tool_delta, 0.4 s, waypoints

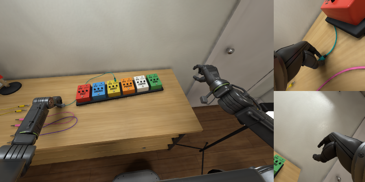R 279 333 405, -16 61 78, -13 -79 60, 15, tips 13 20 104, 13 59 105, 5 36 62, -8 34 55, -18 33 50. L -539 645 422, -19 98 0, 24 4 -97, 2, tips 13 -30 104, 13 -51 105, 5 -38 53, -8 -36 47, -18 -35 42. Base. Head -6 49. Camera 658, 0 76 66, 100 0 0

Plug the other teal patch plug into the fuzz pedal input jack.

R500500500500500500499i500500500m500500500r500500500l500500500 L502500502500461500498t501489496i502511496m500500500r500501501l500500500 B500500500 E499500
